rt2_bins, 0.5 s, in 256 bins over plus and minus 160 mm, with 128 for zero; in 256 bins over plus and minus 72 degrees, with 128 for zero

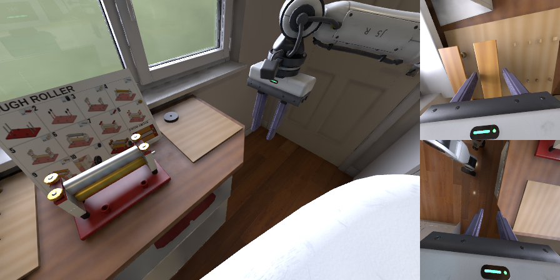R 360 -340 1061, 0 0 -100, 97 23 0, 40. L 595 476 952, 11 2 -99, -98 -17 -11, 74. Head -30 45. Camera 140 -40 1362, 61 -35 -71, -50 -87 0

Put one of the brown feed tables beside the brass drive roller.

0 128 128 128 128 128 128 175 128 128 128 128 128 128 207 128 128
